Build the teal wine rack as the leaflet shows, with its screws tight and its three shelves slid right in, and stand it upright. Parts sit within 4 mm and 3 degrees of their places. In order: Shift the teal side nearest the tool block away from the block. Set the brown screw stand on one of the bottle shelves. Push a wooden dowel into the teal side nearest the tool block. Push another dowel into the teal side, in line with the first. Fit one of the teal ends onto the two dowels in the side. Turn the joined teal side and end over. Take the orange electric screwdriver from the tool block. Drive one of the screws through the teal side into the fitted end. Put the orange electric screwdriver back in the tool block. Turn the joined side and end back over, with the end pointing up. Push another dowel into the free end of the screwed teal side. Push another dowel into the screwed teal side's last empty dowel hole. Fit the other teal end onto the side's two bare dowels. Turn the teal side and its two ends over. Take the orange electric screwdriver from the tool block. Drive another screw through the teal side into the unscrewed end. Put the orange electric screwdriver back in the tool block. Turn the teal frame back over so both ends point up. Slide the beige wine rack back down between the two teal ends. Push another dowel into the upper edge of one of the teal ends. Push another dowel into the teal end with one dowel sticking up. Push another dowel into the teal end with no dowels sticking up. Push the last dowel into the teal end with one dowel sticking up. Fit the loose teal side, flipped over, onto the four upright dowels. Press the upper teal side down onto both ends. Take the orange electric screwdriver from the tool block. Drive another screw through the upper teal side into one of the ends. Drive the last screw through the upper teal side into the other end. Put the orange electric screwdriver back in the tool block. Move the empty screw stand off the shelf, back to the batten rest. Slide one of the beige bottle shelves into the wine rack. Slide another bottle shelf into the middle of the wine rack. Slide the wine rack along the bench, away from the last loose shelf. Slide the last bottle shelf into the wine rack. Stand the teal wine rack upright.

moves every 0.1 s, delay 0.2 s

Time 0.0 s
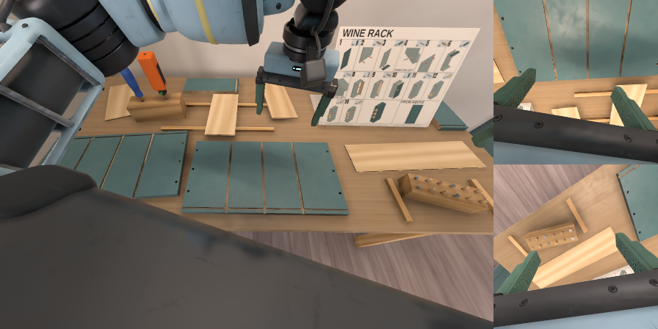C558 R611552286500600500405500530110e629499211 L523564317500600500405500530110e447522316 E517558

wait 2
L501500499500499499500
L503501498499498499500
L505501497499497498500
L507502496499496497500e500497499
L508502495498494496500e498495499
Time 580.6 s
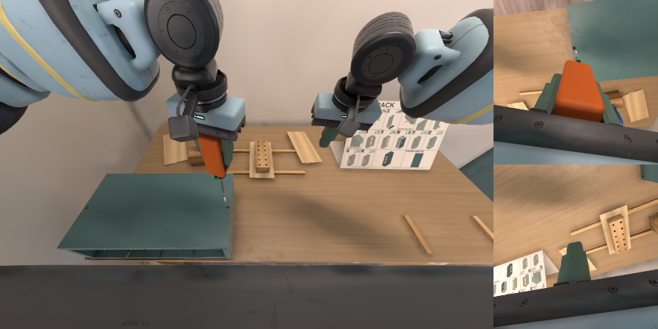C550 R551573326503598517402500518000e617533283 L486565304500600501406499534042e411524296 E500550

hold
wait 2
L501499500
L501499501
hold
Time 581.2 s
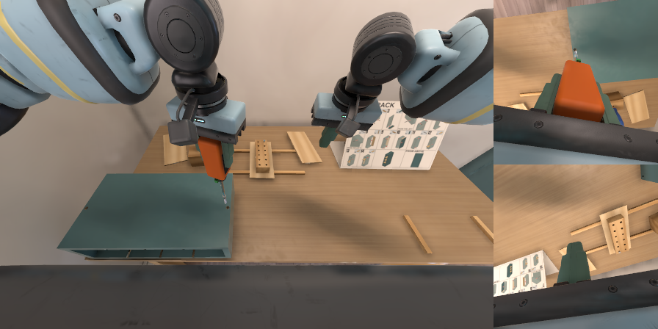C550 R551573326503598517402500518000e617533283 L486566304500600501406500534042e411524296 E500550

hold
hold
L500503500
L501508500
L501513500
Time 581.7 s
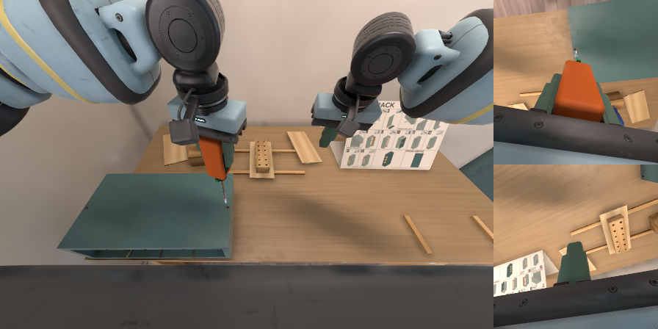C550 R551573326503598517402500518000e617533283 L486566304500600501406500534042e411525296 E500550

L500515500
L500514500
L500511500
L500509500
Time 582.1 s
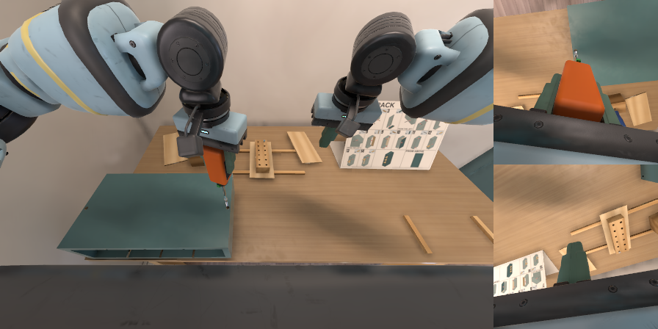C550 R551573326503598517402500518000e617533283 L487573304500600501406500534042e411528297 E500550

L500508500
L500506500
L500505499
hold
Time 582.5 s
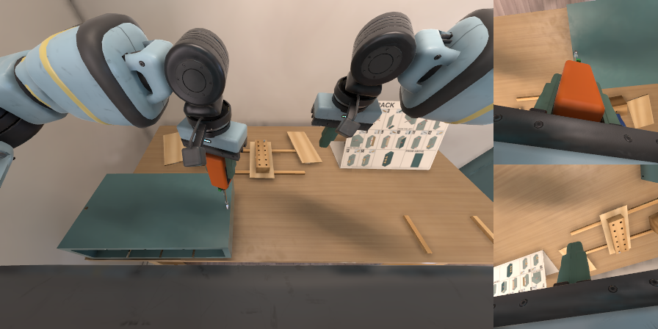C550 R551573326503598517402500518000e617533283 L487576304500600501406500534042e410530297 E500550

hold
hold
L500500500
L500503500
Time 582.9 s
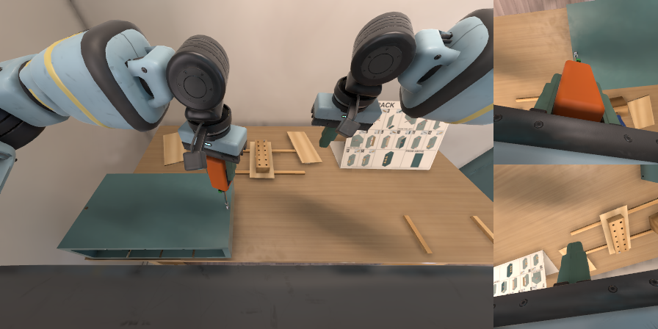C550 R551573326503598517402500518000e617533283 L487577304500600501406500534042e410531297 E500550

L500506500
L500506500
L500507500
hold
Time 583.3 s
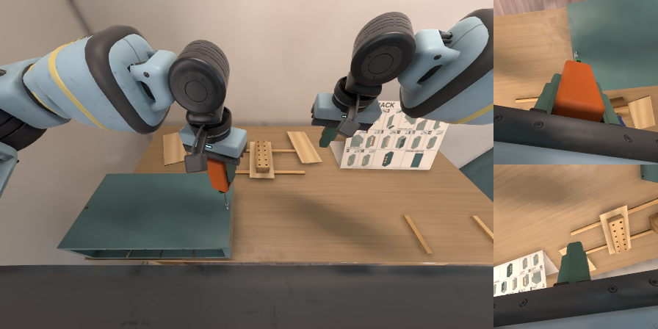C550 R551573326503598517402500518000e617533283 L487579304500600501406500534042e410532298 E500550

hold
hold
hold
L500505500
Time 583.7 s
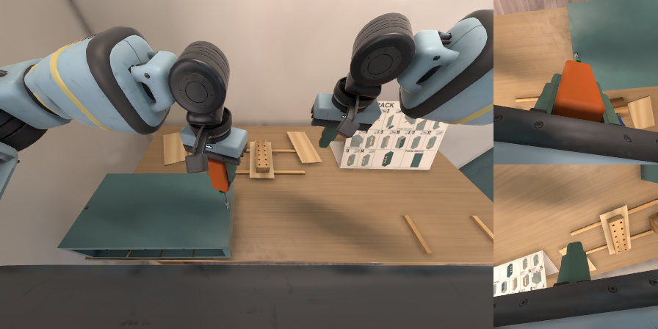C550 R551573326503599517402500518000e617533283 L487579304500600501406500533042e410532298 E500550

hold
L500505500
hold
L499505500
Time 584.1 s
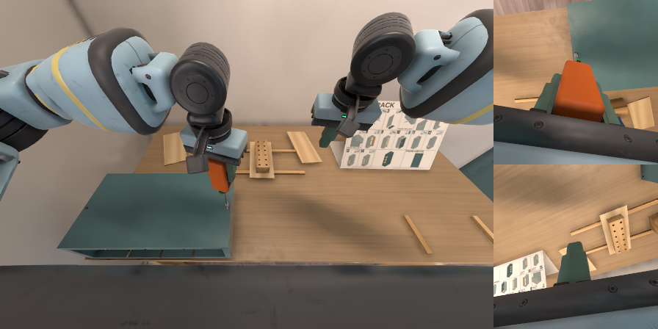C550 R551573326503598517402500518000e617533283 L487579304500600501406500533042e410532298 E500550

L499505500500502500500
L500505500
L500505500
L500505500
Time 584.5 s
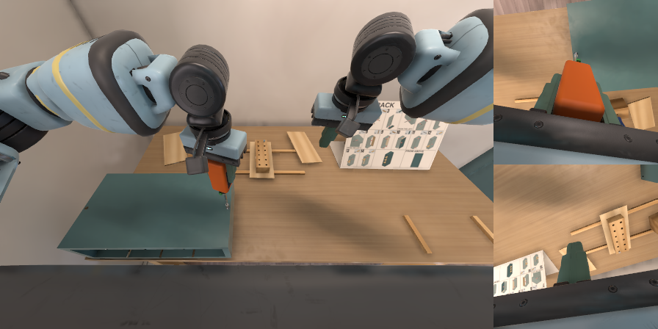C550 R551573326503598517402500518000e617533283 L487580304500600501406500533042e410532298 E500550

L500506500
hold
hold
hold
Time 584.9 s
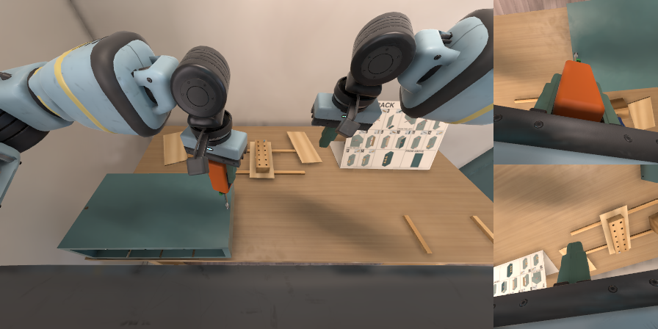C550 R551573326503598517402500518000e617533283 L487580304500600501406500533042e410533298 E500550

L499505500
L499506500
hold
hold
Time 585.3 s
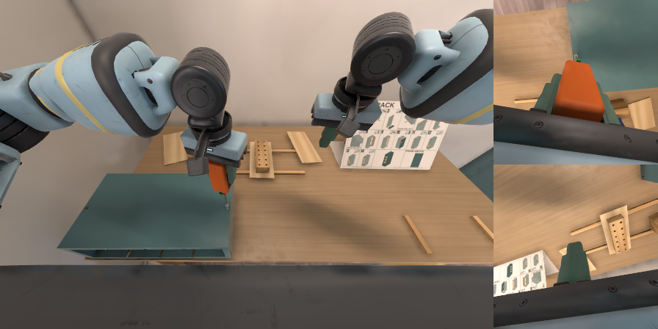C550 R551573326503598517402500518000e617533283 L487581304500600501406500533042e410533298 E500550

hold
L500506500
hold
hold
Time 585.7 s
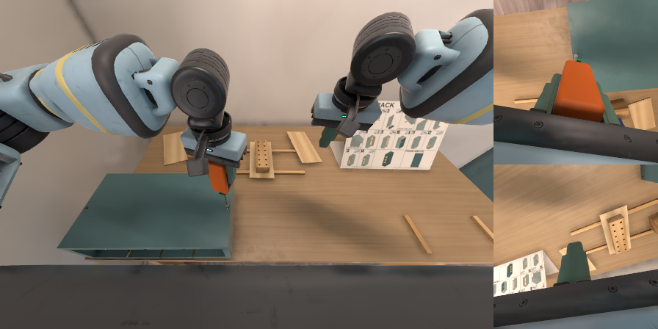C550 R551573326503598517402500518000e617533283 L487581304500600501406500533042e410533298 E500550

hold
L500506500
hold
hold
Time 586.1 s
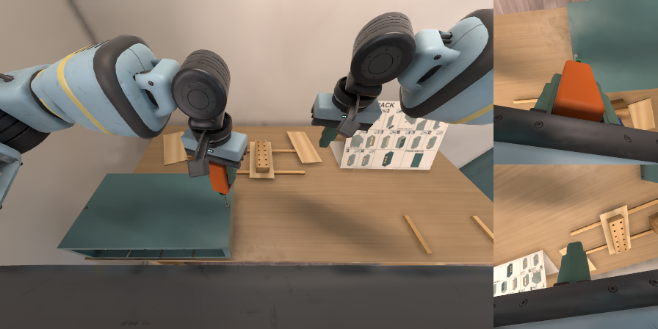C550 R551573326503598517402500518000e617533283 L487581304500600501406500533042e410533298 E500550

hold
L500506500
hold
hold
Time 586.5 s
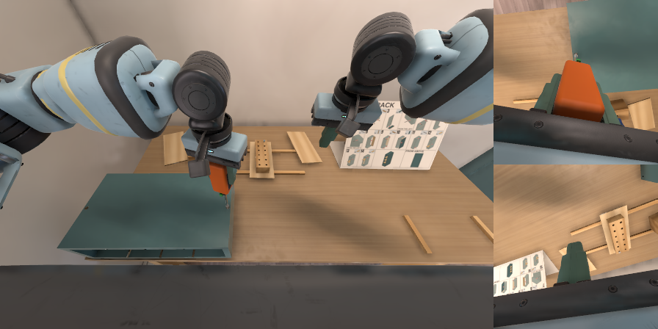C550 R551573326503598517402500518000e617533283 L487582304500600501405500533042e410533298 E500550

hold
L499506500
hold
hold
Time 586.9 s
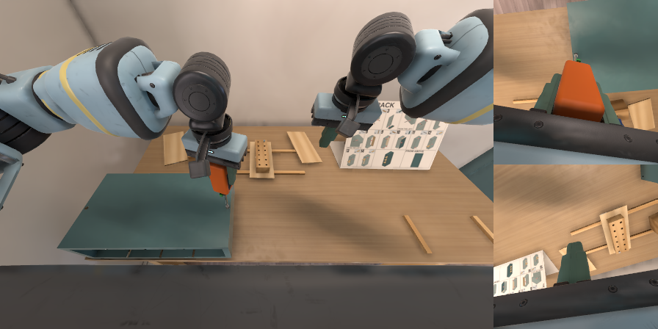C550 R551573326503598517402500518000e617533283 L487582304500600501405500532042e410534298 E500550

L500506500
hold
hold
hold
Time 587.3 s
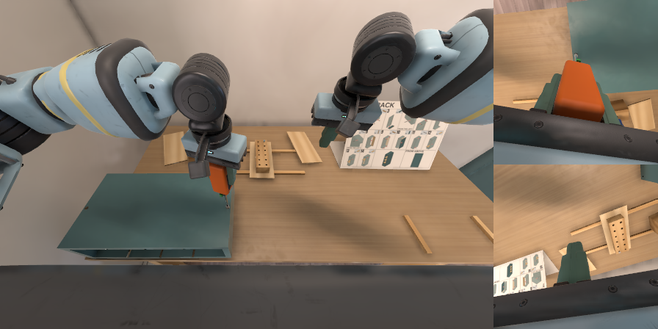C550 R551573326503598517402500518000e617533283 L487582304500600501405500532042e410534298 E500550

L500506500
hold
hold
L500506500
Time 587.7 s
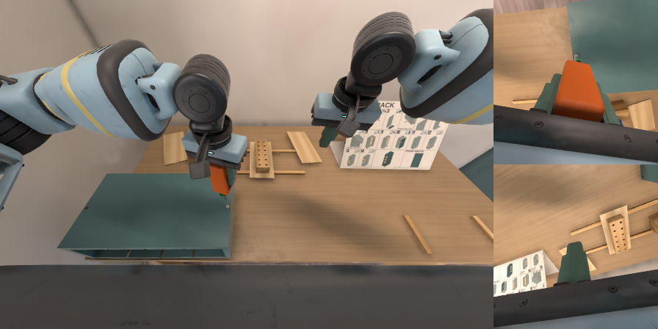C550 R551573326503598517402500518000e617533283 L487583304500600501405500532042e410534298 E500550

hold
hold
L500506500
hold
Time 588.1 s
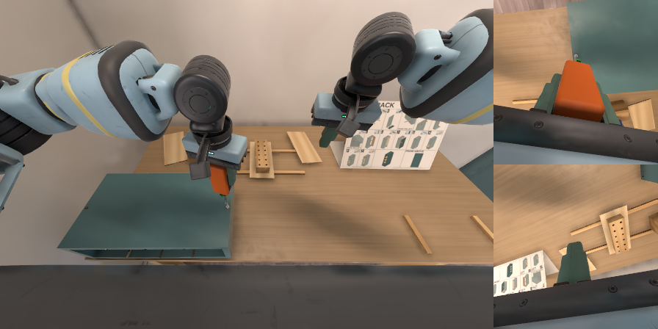C550 R551573326503598517402500518000e617533283 L487583304500600501405500532042e410534298 E500550

hold
L500506500
hold
hold
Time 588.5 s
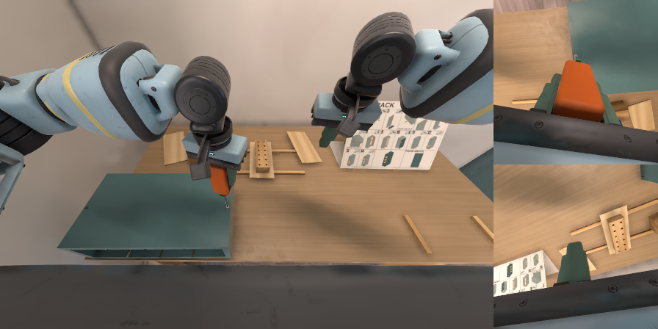C550 R551573326503598517402500518000e617533283 L487583304500600500405500532042e410534298 E500550

L500506500
hold
hold
hold
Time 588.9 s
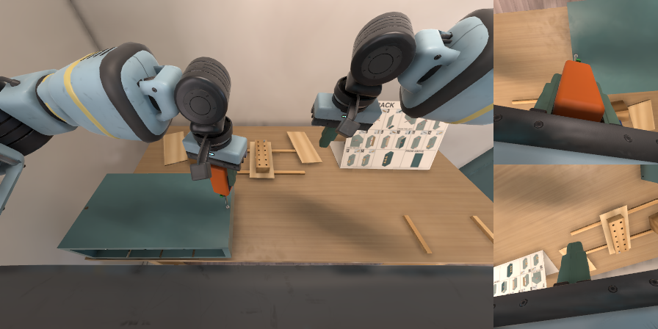C550 R551573326503598517402500518000e617533283 L487583304500600500405500532042e410534298 E500550

hold
hold
L500505500
hold
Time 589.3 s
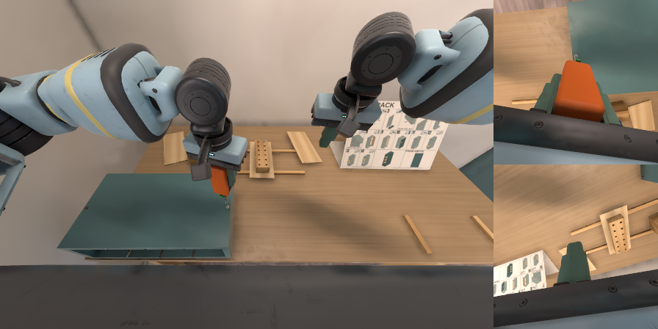C550 R551573326503598517402500518000e617533283 L487584304500600500405500532042e410535298 E500550

L500506500
hold
hold
L500506500
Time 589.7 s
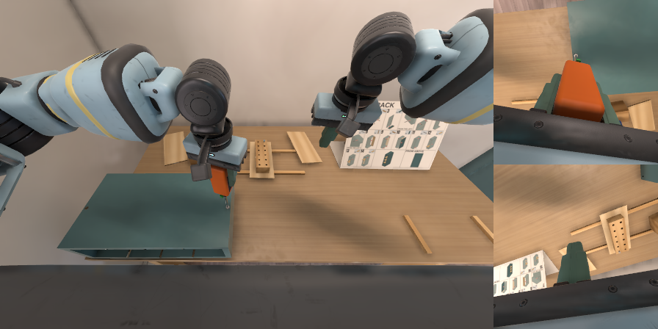C550 R551573326503598517402500518000e617533283 L487584304500600500405500532042e410535298 E500550

hold
hold
L500506500
hold
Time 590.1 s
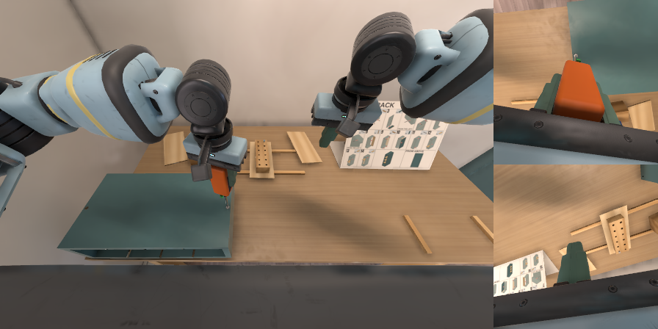C550 R551573326503598517402500518000e617533283 L487584304500600500405500531042e410535298 E500550

L499506500
hold
L500506500
L500506500
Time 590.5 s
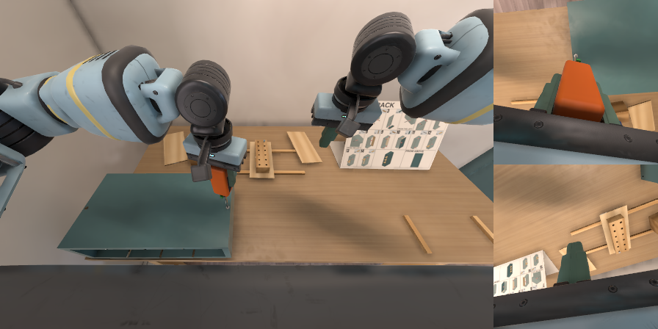C550 R551573326503598517402500518000e617533283 L487584304500600500405500531042e410535298 E500550

hold
hold
L500506500
hold
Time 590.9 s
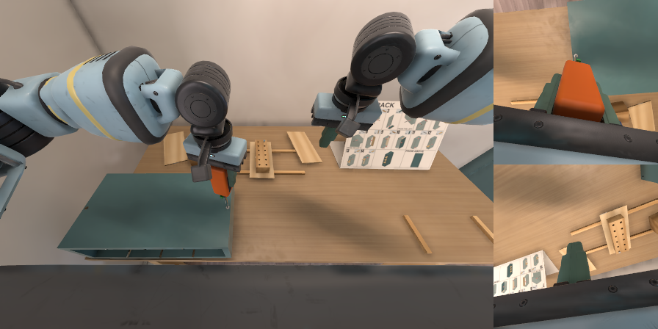C550 R551573326503598517402500518000e617533283 L487585304500600500405500531042e410535298 E500550

L500506500
hold
hold
hold
hold
hold
L500507500
hold
L500506500
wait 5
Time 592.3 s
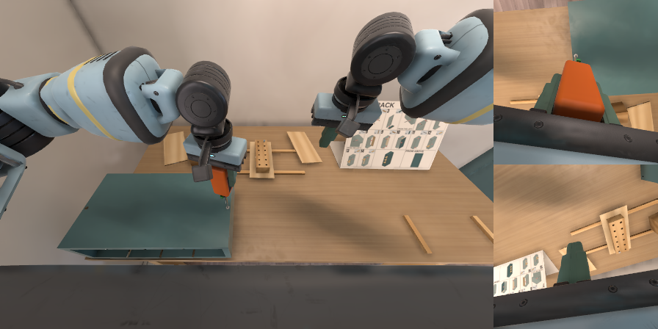C550 R551573326503598517402500518000e617533283 L487585304500600500405500530042e410535298 E500550

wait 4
L500499500
L500490500500504500500
L500474499500503500500
L501458499501501500500
L501461499502499500500
L500479499
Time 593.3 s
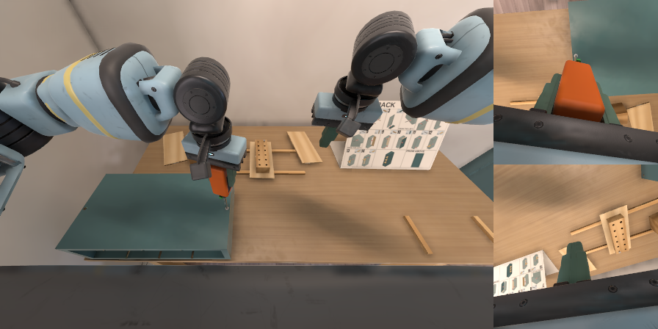C550 R551572325503598517402500518000e617532282 L487578303500600500405500532042e410530297 E500550

L500490501
hold
hold
L500500499
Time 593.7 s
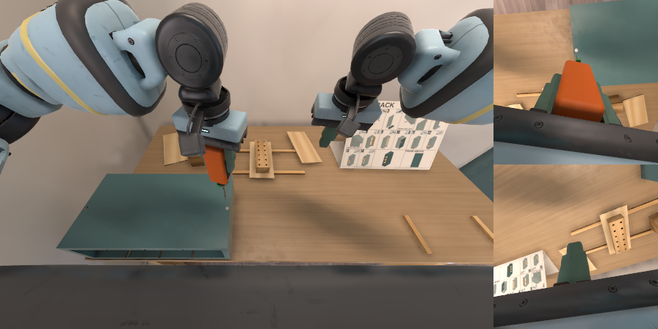C550 R551573325503598517402500518000e617533283 L487570304500600500405500530042e411528297 E500550

hold
hold
hold
L499500500
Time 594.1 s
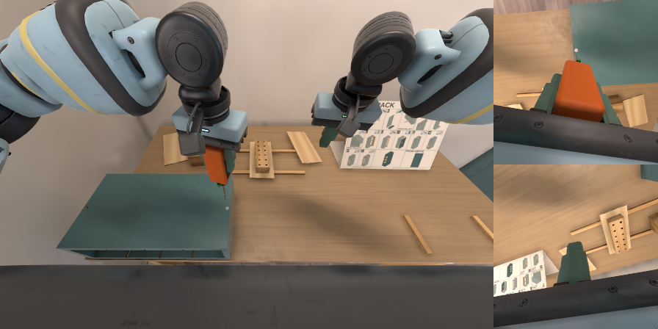C550 R551573326503598517402500518000e617533283 L487570304500600501405500530042e411528297 E500550

hold
L500500500
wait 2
B503499496
B509494484
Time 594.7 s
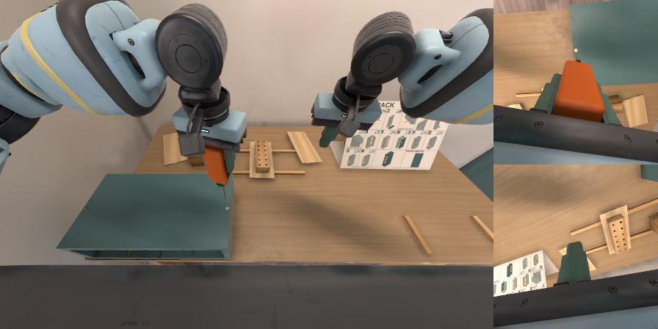C550 R551573326503598517402500518000e617533283 L487570304500600500405500530042e411528297 E500550

B518488467
B527482451
B534478440
B537476434
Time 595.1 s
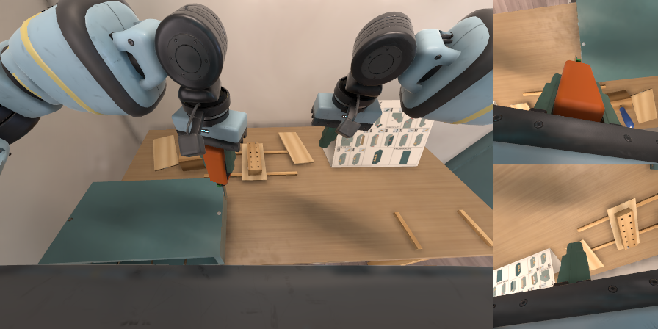C550 R551572326503598517402500518000e618533283 L487570304500600501405500530042e411528298 E500550

B537476433
B534477437
B529481447
B521486461
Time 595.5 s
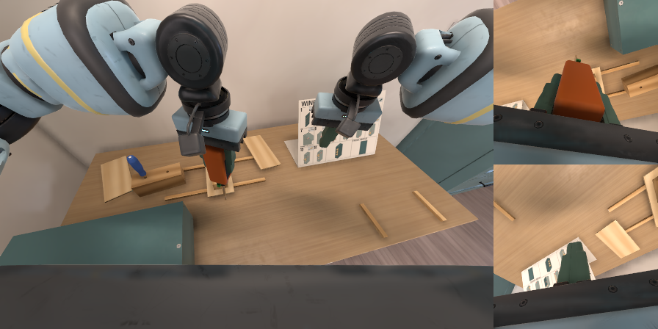C550 R551573325503598517402500518000e617533282 L487570304500600500405500530042e411528297 E500550

B512492478
hold
hold
hold
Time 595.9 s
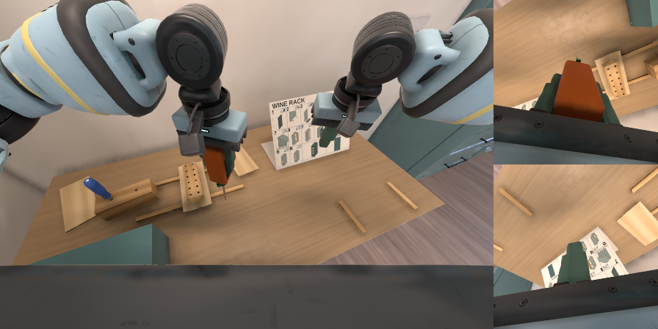C550 R551573325503599517402500518000e617533282 L486570304499600500405499530042e410528296 E500550

hold
hold
hold
hold
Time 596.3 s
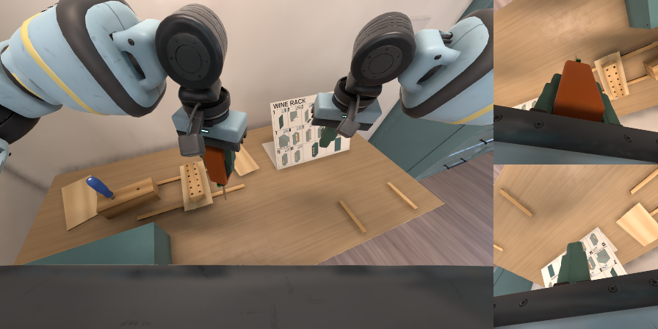C550 R551573325503598517402500518000e617533283 L487570304500600500405500530042e411528297 E500550

hold
L496501505500499500500
L491504513500498500500
L483508524500496500500
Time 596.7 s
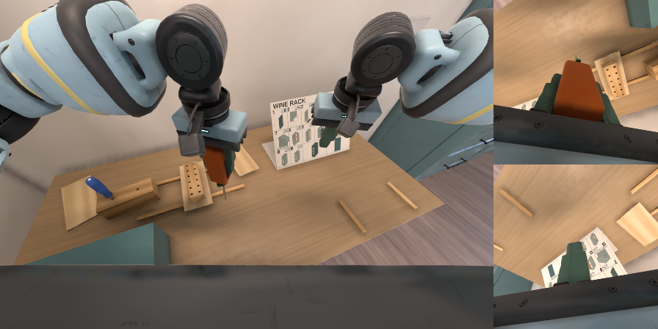C550 R551573326503598517402500518000e617533283 L486571304500600501405500530042e410528297 E500550

L476511533500494500500
L471512539500492500500
L471513540500492500500
L471513540501492500500
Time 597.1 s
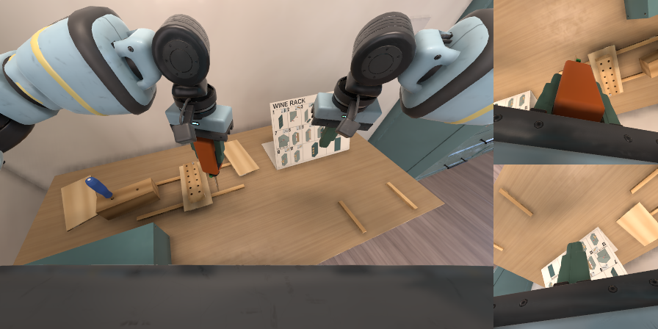C550 R551573326503598517402500518000e617533283 L477575318500600500402500522042e404532295 E500550

L471513541501493500500e490506496
L470513541500493500500e493506497
L470513541500492500500e497506499
L471513541501492500500e501506501
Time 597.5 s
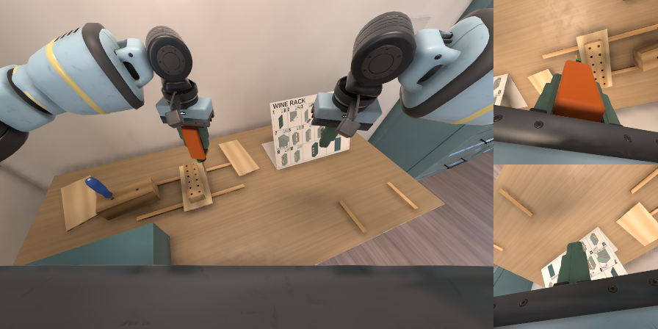C550 R551573325503598517402500518000e617533283 L464581335500600500401500511042e400536294 E500550

L472513541501493500500e504506502
L472513540501493500500e507505504
L472514539501492500500
L475517535501493501500
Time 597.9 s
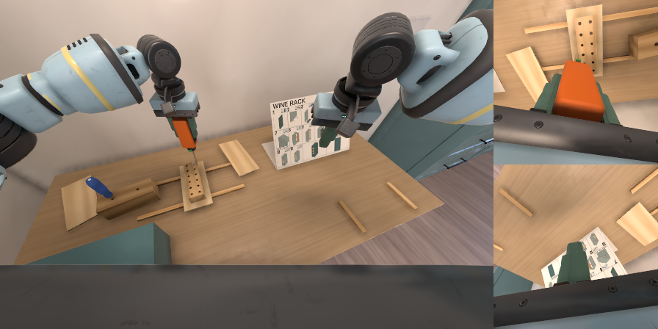C550 R551573326503598517402500518000e617533283 L452588353500600500400500499042e401539295 E500550

L481519528501495501500
L490518517
L496514508500499500500
L500507502
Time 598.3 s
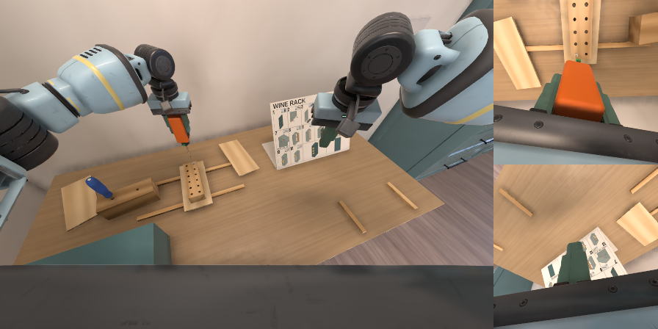C550 R551573326503598517402500518000e617533283 L443596365499600500400499492042e406543297 E500550

hold
hold
hold
hold
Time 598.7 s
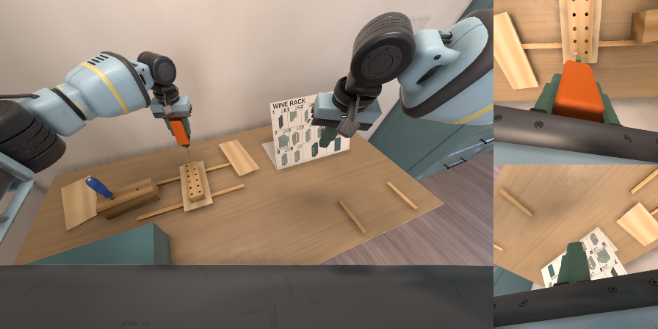C550 R551573326503598517402500518000e617533283 L443598365500600500400500491042e406544297 E500550

hold
L501498499
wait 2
L500498500
hold
L500499500
L500502500
L500505500
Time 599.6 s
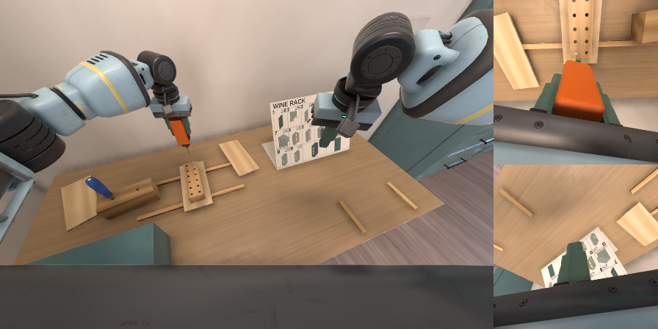C550 R551573326503598517402500518000e617533283 L443598365500600500400500491042e406544297 E500550

L500507500
L500507500
L500506500
L500505500
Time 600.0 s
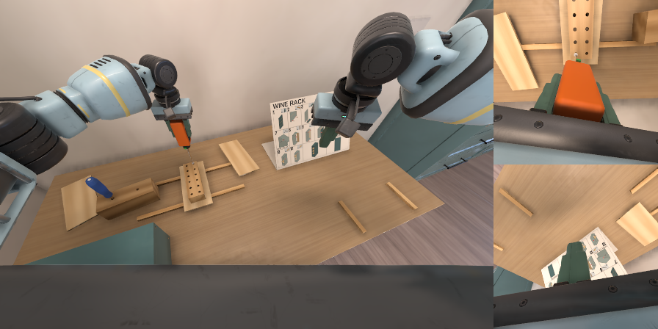C550 R551573326503598517402500518000e617533283 L443601365500600500400500491042e406546297 E500550

L500506500
L500508500
hold
L499506500
